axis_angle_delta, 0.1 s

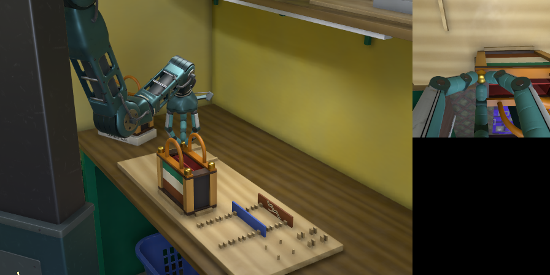R 508 -42 173, -1 0 -100, -93 -37 1, 14, tips 0 -15 153, 13 8 153, -13 7 153. Base. Camera -844 -684 813, 85 36 -39, 38 -92 -1

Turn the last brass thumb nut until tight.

position: 0.0 -0.1 0.4; rotation: -0.01 -0.02 1.00 23.7; gripper: 1.2; thumb: 0.0 0.1 0.0; index: -0.1 0.0 0.0; middle: -0.1 0.0 0.0
